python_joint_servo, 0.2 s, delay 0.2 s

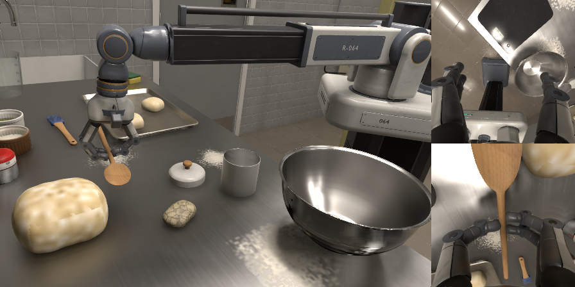R joints 60 89 270 1 -83 -7, 415 -787 54, 6 -9 -99, 60 -80 10, 4, tips 0 -11 126, 12 10 130, -12 10 130. L joints -28 114 230 0 -114 118, 577 -106 331, 0 0 -100, 0 -100 0, 126, tips 0 75 145, 12 -74 147, -12 -74 147. Torso joints 701. Camera 980 -473 417, -88 -13 -45, -18 98 8
right.servo_j([1.040, 1.553, 0.270, 0.009, -1.447, -0.114])
right.gripper.move(0.004)
right.move_thumb(0.000, -0.011, 0.126)
right.move_index(0.012, 0.010, 0.130)
right.move_middle(-0.012, 0.010, 0.130)
left.servo_j([-0.483, 1.990, 0.230, -0.001, -1.991, 2.054])
left.gripper.move(0.126)
left.move_thumb(0.000, 0.075, 0.145)
left.move_index(0.012, -0.074, 0.147)
left.move_middle(-0.012, -0.074, 0.147)
torso.move(0.701)

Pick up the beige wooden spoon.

right.servo_j([1.040, 1.567, 0.270, 0.009, -1.463, -0.113])
right.gripper.move(0.000)
right.move_thumb(0.000, 0.003, 0.118)
right.move_index(0.012, -0.004, 0.121)
right.move_middle(-0.012, -0.004, 0.121)
